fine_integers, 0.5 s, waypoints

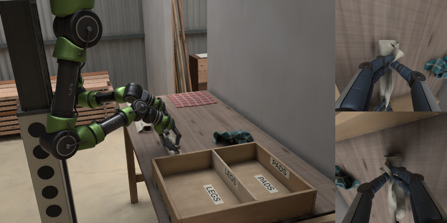R 414 -118 73, 36 -2 -93, -93 4 -36, 0, tips 0 -6 147, 12 5 148, -12 6 148. L 416 66 88, 32 0 -95, 95 -2 32, 0, tips 0 7 147, 12 -5 148, -12 -4 148. Base. Camera 96 -1283 685, 23 91 -35, 96 -26 -4
41427,-11836,7296,-19837,20701,-3920,0,0,-621,14691,1152,550,14796,-1151,609,14756,41646,6609,8837,20645,20318,3411,0,0,685,14660,1152,-469,14790,-1151,-422,14753,0,0,0

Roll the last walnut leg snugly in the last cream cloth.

40046,-11802,5998,-19082,19764,-5206,0,0,499,14201,1151,-440,14385,-1152,-210,14397,39429,6646,6667,19620,19493,4898,0,0,-468,14131,1152,507,14388,-1151,407,14407,2,-3,-2
